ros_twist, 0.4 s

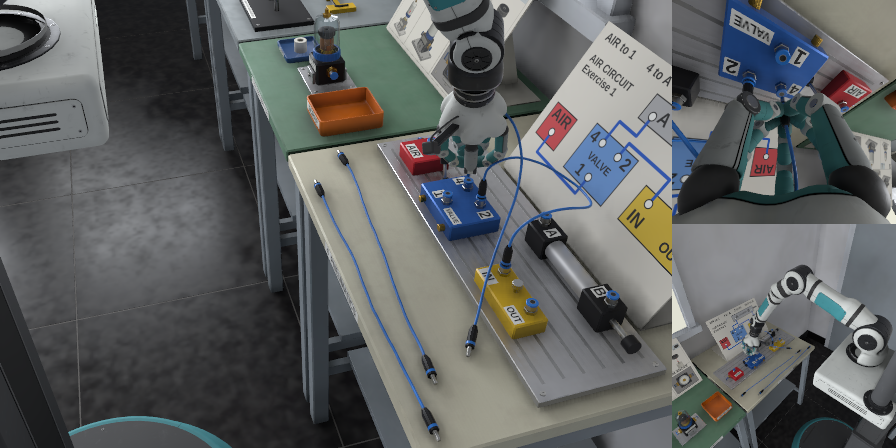R 696 98 104, 20 22 -95, 41 87 29, 7, tips 0 -11 142, 11 -5 143, 9 7 142, -6 9 142, -10 -3 142. Base. Camera 206 -770 771, 22 74 -64, 96 -29 0

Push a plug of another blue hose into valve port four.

twist: {linear: {x: 0.002, y: 0.000, z: -0.015}, angular: {x: -0.04, y: 0.12, z: -0.02}}
gripper: {position: 0.024}
thumb: {thumb_x: 0.000, thumb_y: 0.000, thumb_z: 0.000}
index: {index_x: 0.000, index_y: 0.000, index_z: 0.000}
middle: {middle_x: 0.000, middle_y: 0.000, middle_z: 0.000}
ring: {ring_x: 0.000, ring_y: 0.000, ring_z: 0.000}
little: {little_x: 0.000, little_y: 0.000, little_z: 0.000}
cmd_vel: {linear: {x: 0.000, y: 0.000}, angular: {z: 0.000}}
